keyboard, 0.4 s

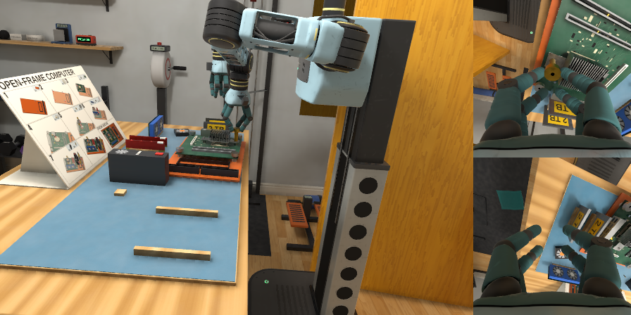R -61 228 1356, 0 100 -1, 31 -1 -95, 30, tips 19 -23 131, 19 23 131, -19 23 131, -19 -23 131. L 15 297 1109, -2 100 8, -96 0 -27, 19, tips 19 18 131, 19 -17 132, -19 -14 130, -19 12 130. Base. Camera 396, 2 35 94, 100 -6 0

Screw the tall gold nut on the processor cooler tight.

L> d12 s4 e44 x16 thumb 0 -4 -1 index 0 4 -1 middle 0 3 -1 ring 0 -3 -2
